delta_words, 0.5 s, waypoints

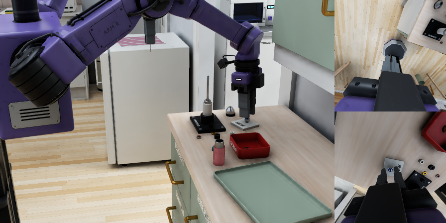R 223 426 1083, 5 100 -4, -61 0 -79, 23. L -59 251 1272, 0 100 0, 29 0 -96, 5. Base. Camera 467, -1 36 93, 100 2 0

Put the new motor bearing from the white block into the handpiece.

R right 1 down 22 near 1 tipaway 0 L right 0 close 5 B500500500
